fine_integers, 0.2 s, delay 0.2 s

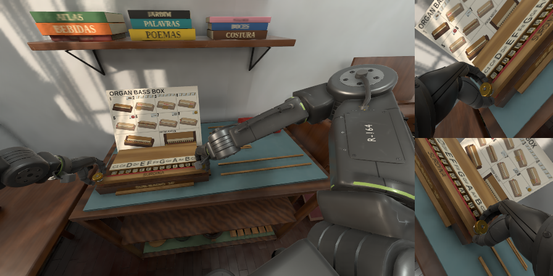R 449 -161 97, -2 -1 -100, 99 13 -2, 35, tips 13 15 105, 20 63 105, 5 63 106, -8 35 53, -18 33 48. L 552 206 98, -1 0 -100, -87 49 1, 34, tips 12 -16 105, 20 -63 105, 5 -63 105, -8 -34 53, -18 -33 47. Base. Head -24 40. Camera 131 -36 520, 70 -31 -64, -41 -91 0
44924,-16082,9686,-20656,-23554,250,3482,1310,1546,10483,1999,6260,10537,521,6316,10590,-847,3453,5315,-1791,3256,4813,55184,20555,9801,15832,-27053,-116,3397,1214,-1632,10470,2022,-6276,10541,492,-6300,10495,-819,-3353,5279,-1842,-3320,4706,0,0,0,-4185,6973

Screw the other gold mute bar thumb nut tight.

44955,-16174,9687,-10614,-29501,199,3505,1343,1547,10483,1952,6249,10537,513,6269,10582,-844,3431,5527,-1735,3242,4983,55308,20506,9836,24371,-19833,-54,3378,1172,-1671,10400,1999,-6238,10536,509,-6322,10494,-821,-3360,5458,-1830,-3317,4843,0,7,1,-4163,6968
